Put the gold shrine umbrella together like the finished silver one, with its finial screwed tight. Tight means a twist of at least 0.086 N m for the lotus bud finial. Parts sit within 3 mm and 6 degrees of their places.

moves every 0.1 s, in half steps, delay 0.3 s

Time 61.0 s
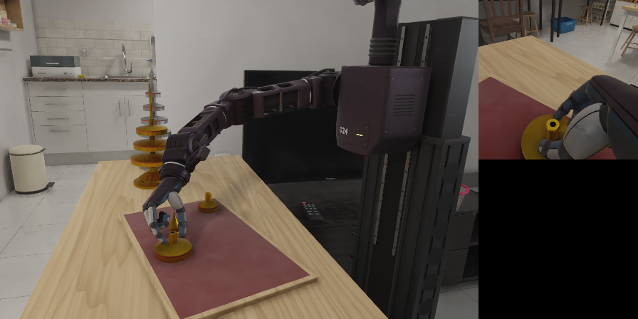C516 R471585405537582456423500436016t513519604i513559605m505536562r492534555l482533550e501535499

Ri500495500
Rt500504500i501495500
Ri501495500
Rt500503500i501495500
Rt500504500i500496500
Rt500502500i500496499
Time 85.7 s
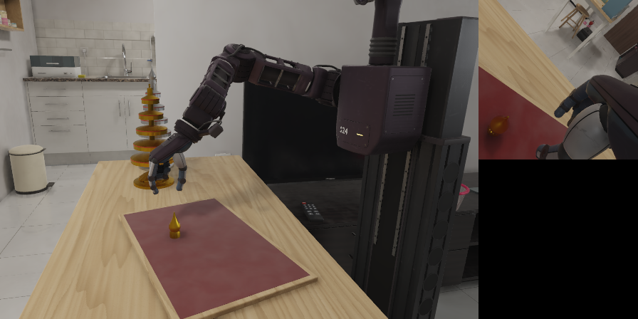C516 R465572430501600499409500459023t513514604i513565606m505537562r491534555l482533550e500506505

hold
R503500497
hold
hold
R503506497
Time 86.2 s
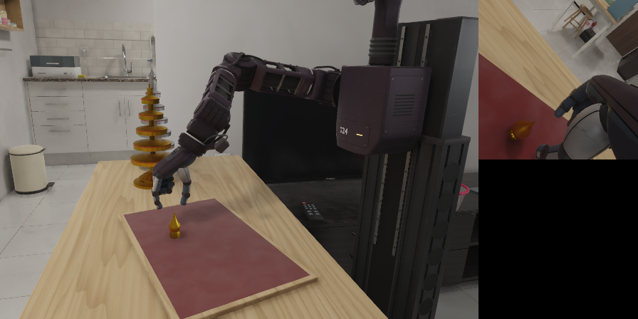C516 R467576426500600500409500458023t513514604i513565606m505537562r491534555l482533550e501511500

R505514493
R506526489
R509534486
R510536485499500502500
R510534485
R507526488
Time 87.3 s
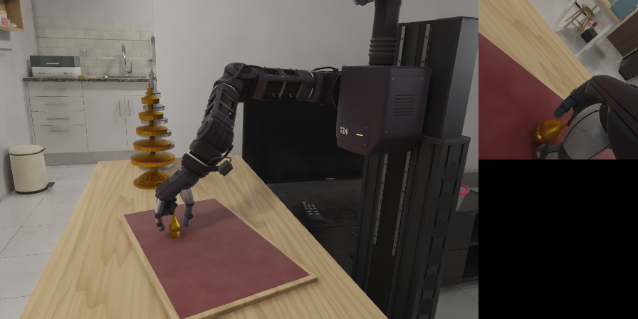C516 R469587421500600500409500458023t513514604i513565606m505537562r491534555l482533550e502518494

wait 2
R503498499t500506500i500495500
hold
Ri500494500
Rt500504500i500494500
Rt500504500i500494500
Ri500494500
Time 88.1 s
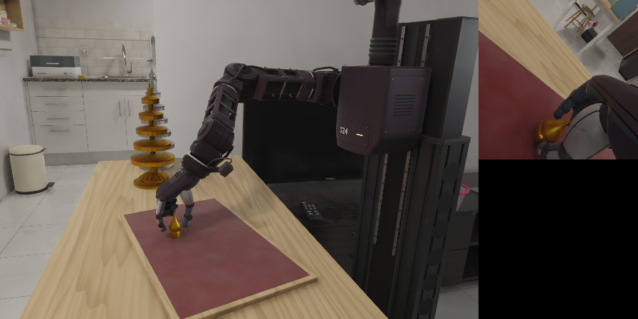C516 R469587421500600500409500458018t513518604i513561606m505536562r491534555l482533550e502518494

Rt500500499i500498499
Rt501504499i501493498m500500499
Rt501509498i501490497m500500497r500500497l501500498
Ri501491498
Rm500500497
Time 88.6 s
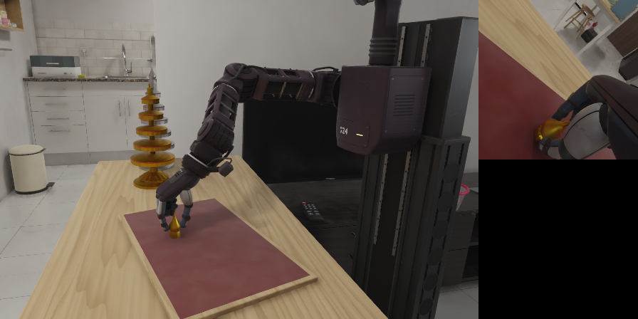C516 R469587421500600500409500458012t513521605i513556606m505536562r491534555l482533550e502518494

Rt500509498m500500497r500500498l501500498
Rr500500498
Rm500500497r500500498l500500498
hold
Rm500500498r500500498l500500498
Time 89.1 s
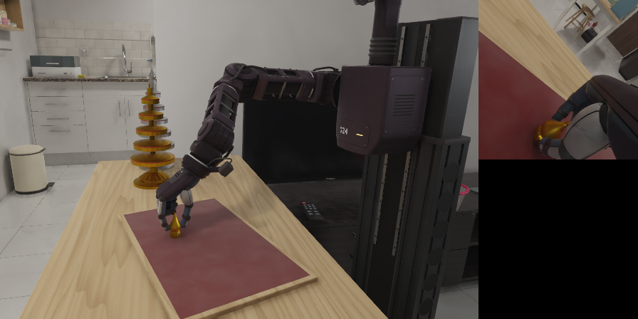C516 R469587421500600500409500458011t513522604i513554605m505537558r491534552l482533547e502518494

R502494501m500500498r500501498l500501498
R502484501
R499470508
R497456518m500501499r500501499l500501499
R491442535
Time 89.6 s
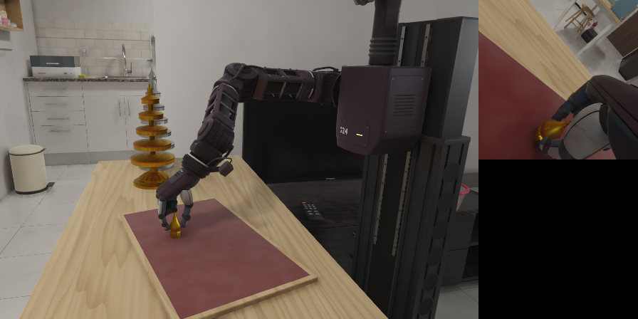C516 R469586422500600500409500458011t513522604i513554605m506537554r492534549l482533544e502518494

R481430551
R465426564
R450426571500502500500r500501499l500501500
R436426574500504500500
R430432574501506498500
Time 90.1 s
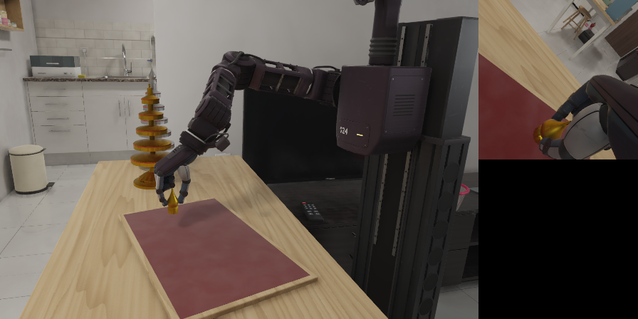C516 R467574429499600500409499458011t513522604i513554605m506538553r492535548l482534543e500510502

R427434575501506498500
R429434576500506500500
R436430581502506501500
R442428585502508501500
R454426589502508501500
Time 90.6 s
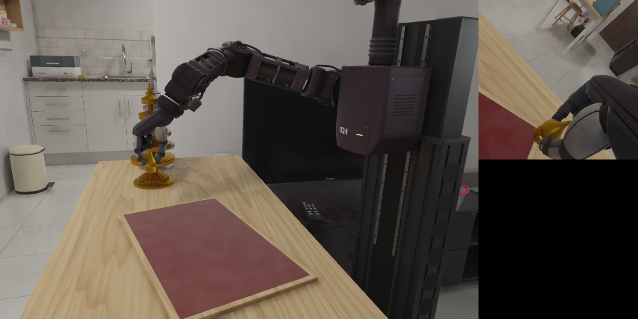C516 R450557447500600500408500462011t513522604i513554605m506538553r492536547l481535543e499503517

R464426591500508500500e511472555
R471426594500508500500e515472557
R479424597500508500500e517474558
R487426598502506501500e519478558
R493424598502506501500
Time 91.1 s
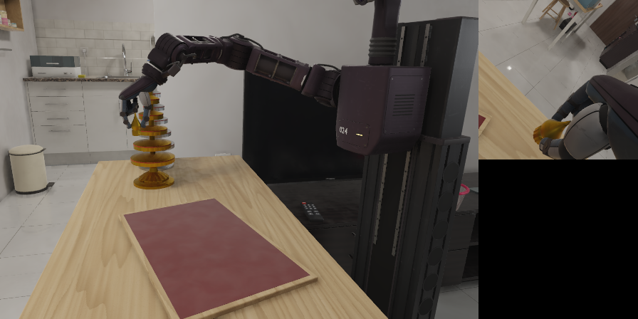C516 R438540469500600500406500467011t513522604i513554605m506538553r492536547l481535543e500498530

R497428595
R502430592500504500500
R504438587500504500500
R507446577
R510456566e523482534
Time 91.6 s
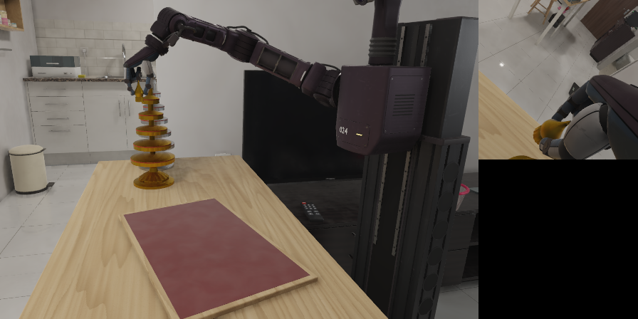C516 R435523493500600500404500472011t513522604i513554605m506538553r492536547l481535543e505493544

R510466553e522480527
R509480538
R506496524
R504504512
hold
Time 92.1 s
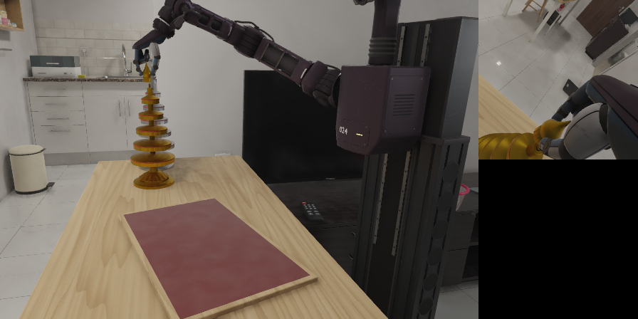C516 R437512510500600500404500473011t513522604i513554605m506538553r492536547l481535543e510489554

hold
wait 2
R501500498
R500502496
R501506496
R503510497
